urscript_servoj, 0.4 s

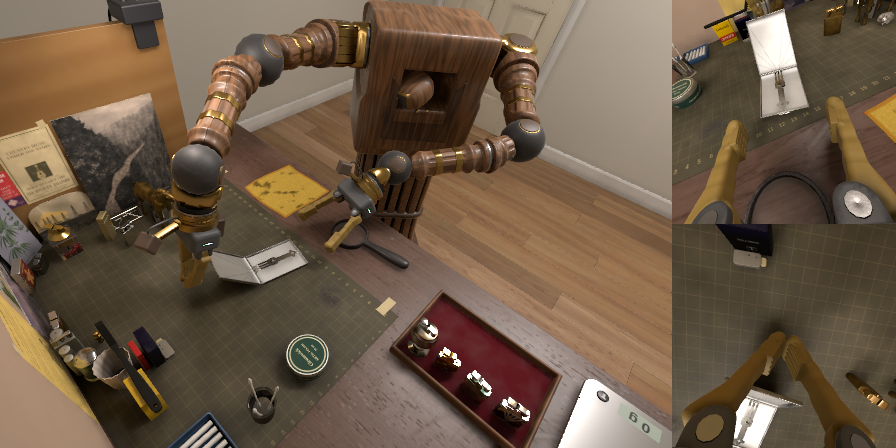R joints 106 34 40 37 -58 -65 -133, 646 -495 55, 21 -17 -96, -77 -63 -5, 0. L joints 80 -7 83 75 31 30 57, 509 -275 46, 47 -76 -45, -85 -53 0, 90. Torso joints 246. Camera 1036 -308 593, -70 9 -71, 4 99 9
servoj([1.8498, 0.5880, 0.7024, 0.6483, -1.0127, -1.1265, -2.3159]) # right
rq_move(255) # right
servoj([1.3911, -0.1161, 1.4513, 1.3158, 0.5472, 0.5296, 0.9906]) # left
rq_move(26) # left
set_torso([0.246])

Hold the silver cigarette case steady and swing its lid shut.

servoj([1.8493, 0.5880, 0.7025, 0.6474, -1.0124, -1.1265, -2.3166]) # right
servoj([1.3918, -0.1343, 1.4429, 1.2851, 0.5650, 0.5177, 0.9825]) # left
rq_move(34) # left
